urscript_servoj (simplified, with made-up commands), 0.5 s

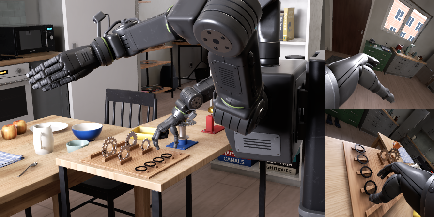R joints 102 73 -124 119 63 -34 29, 469 -263 47, 1 0 -100, 87 49 0, 52, tips 13 7 104, 20 71 105, 6 71 105, -9 34 55, -18 33 50. L joints 18 133 0 133 63 -71 169, 450 406 424, 89 4 -45, 4 -100 0, 81, tips 13 10 103, 18 -89 104, 3 -89 105, -11 -90 102, -24 -88 86. Torso joints 694. Base. Camera -186 1182 567, 41 -88 -23, -91 -41 -3
right: servoj([1.7791, 1.2828, -2.1627, 2.0819, 1.1029, -0.5951, 0.5015])
right: rq_move(92)
right: set_thumb([0.013, 0.007, 0.104])
right: set_index([0.020, 0.071, 0.105])
right: set_middle([0.006, 0.071, 0.105])
right: set_ring([-0.009, 0.034, 0.055])
right: set_little([-0.018, 0.033, 0.050])
left: servoj([0.3228, 2.3227, 0.0068, 2.3292, 1.0988, -1.2323, 2.9579])
left: rq_move(0)
left: set_thumb([0.013, 0.010, 0.103])
left: set_index([0.018, -0.089, 0.104])
left: set_middle([0.003, -0.089, 0.105])
left: set_ring([-0.011, -0.090, 0.102])
left: set_little([-0.024, -0.088, 0.086])
set_torso([0.694])
set_base([0.000, 0.000, 0.0000])

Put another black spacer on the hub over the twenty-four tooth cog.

right: servoj([1.7038, 1.2488, -2.1711, 2.0370, 1.0413, -0.5328, 0.5345])
right: set_little([-0.017, 0.033, 0.049])
